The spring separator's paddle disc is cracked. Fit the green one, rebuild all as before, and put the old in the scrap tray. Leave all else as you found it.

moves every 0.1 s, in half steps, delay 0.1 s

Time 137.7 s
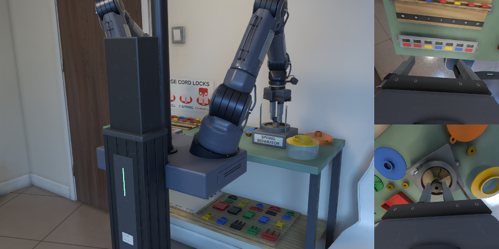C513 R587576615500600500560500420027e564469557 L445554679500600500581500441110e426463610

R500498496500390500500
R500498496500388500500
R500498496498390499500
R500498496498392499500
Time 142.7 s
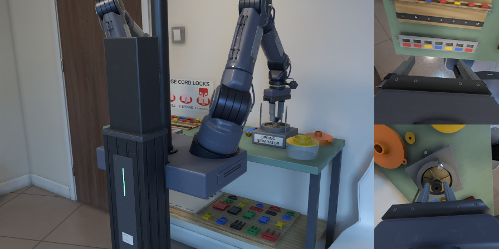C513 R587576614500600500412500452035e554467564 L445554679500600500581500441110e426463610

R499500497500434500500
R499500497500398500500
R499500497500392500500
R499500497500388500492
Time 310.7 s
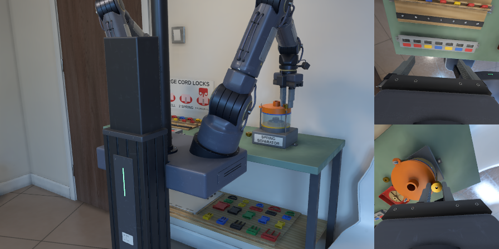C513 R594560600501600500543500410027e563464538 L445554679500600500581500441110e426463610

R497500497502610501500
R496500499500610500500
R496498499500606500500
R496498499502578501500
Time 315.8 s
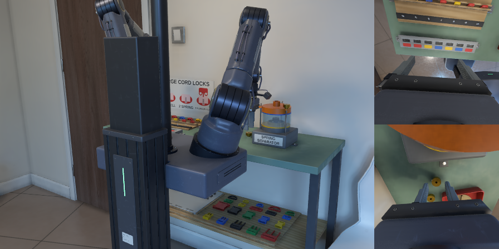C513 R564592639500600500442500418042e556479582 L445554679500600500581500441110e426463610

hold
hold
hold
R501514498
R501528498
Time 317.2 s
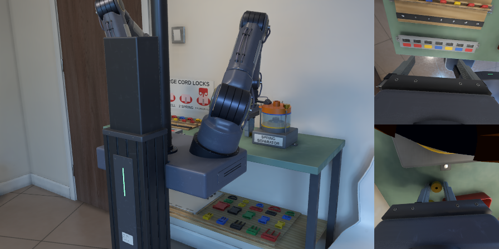C513 R564599639500600500442500419027e557482586 L445554679500600500581500441110e426463610

hold
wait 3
R499472497
R499444497
R501428498500492500500e504472461
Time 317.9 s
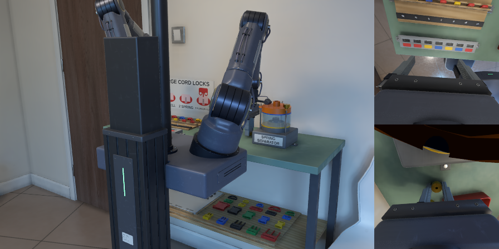C513 R564596639500600500442500419027e557481585 L445554679500600500581500441110e426463610

R501428498500478500500
R505434498500446500500
R506442496500416500500
R511448494500402500500
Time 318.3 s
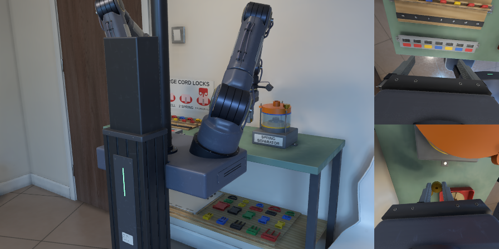C513 R565581639500600500460500408027e558475576 L445554679500600500581500441110e426463610

R516452491500400500500
R521452491500398500500
R523454490500398500500
R526458489500398500500
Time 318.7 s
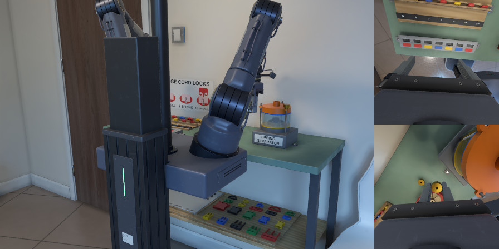C513 R568571637500600500534500406027e564474569 L445554679500600500581500441110e426463610

R527460487500398500500
R531460486500398500500
R533462487500398500500
R533466487500398500500
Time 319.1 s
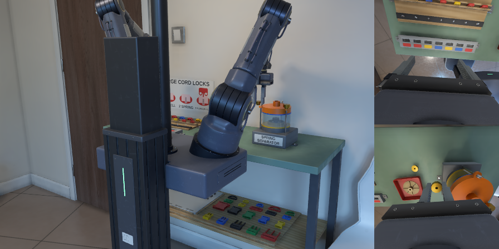C513 R574562635500600500590500456027e570474562 L445554679500600500581500441110e426463610

R534470485500400500500
R534472483500398500500
R534474485500398500500e529512481
R534478485501398498500
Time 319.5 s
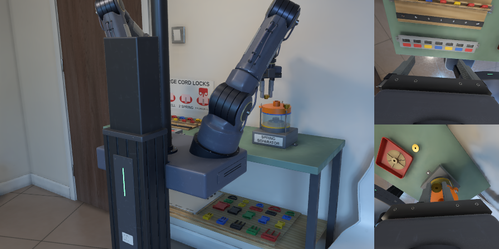C513 R582555632500600500595500531027e575475557 L445554679500600500581500441110e426463610

R534482485501398498500
R529486486500398500500
R528490487500396500500
R528494489500398500500
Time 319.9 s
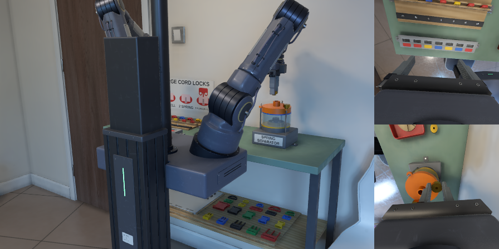C513 R589551630500600500547500588027e580477553 L445554679500600500581500441110e426463610

R523498490500400500500
R519502490500400500500
R516506491501400498500
R514510492501398498500
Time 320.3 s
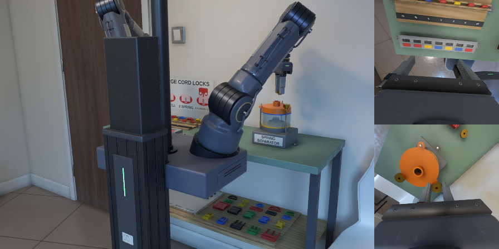C513 R594551628500600500473500596027e585480551 L445554679500600500581500441110e426463610

R508516495500404500500e527524496
R503518497500430500500
R501518498500458500500
R499510497500480500500
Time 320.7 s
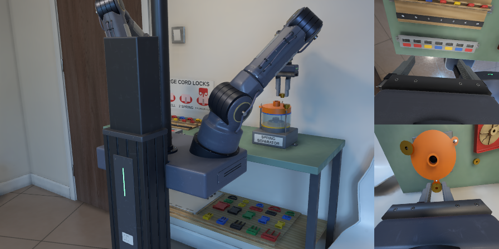C513 R596554627500600500419500558027e590484550 L446553679500600500581500441110e426463610

R499504497
hold
hold
hold
R501502498
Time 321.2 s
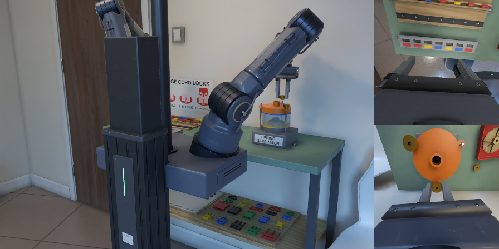C513 R596556627500600500414500551027e590485550 L445554679500600500581500441110e426463610

R501504498
R501506498
R499508497
R499508497
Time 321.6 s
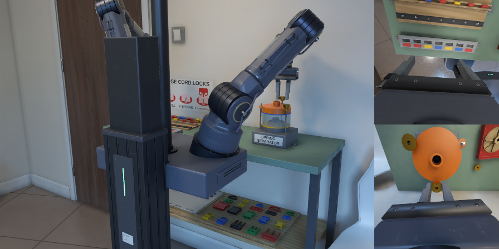C513 R596558627500600500414500551027e591485550 L445554679500600500581500441110e426463610

R498508499
R498508499
R499506497
R499498497
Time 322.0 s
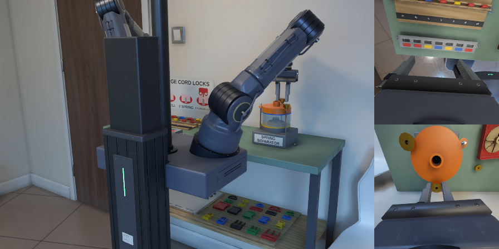C513 R596559627500600500414500551027e591486550 L445553679500600500581500441110e426463610

hold
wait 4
R499498497500546500505
R499498497500592500500
R501498498500608500500
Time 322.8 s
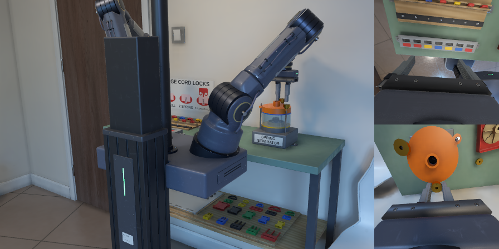C513 R596559627500600500429500570027e590485550 L445554679500600500581500441110e426463610

R501498498500610500500
R501498498500610500500
R501498496500612500500
R501498496500610500500
